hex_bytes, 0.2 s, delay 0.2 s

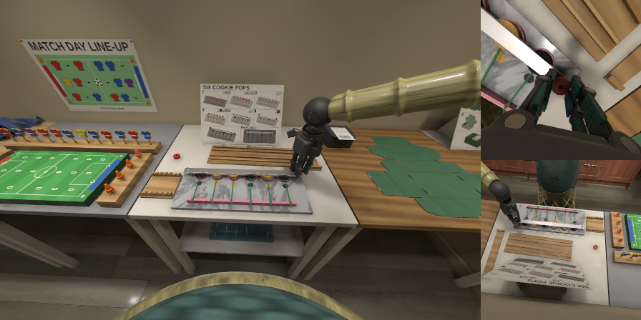R 230 434 449, 0 100 0, 93 0 37, 27. Camera 504, 0 65 76, 100 0 0

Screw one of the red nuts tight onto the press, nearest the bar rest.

800800800804802C5DD39
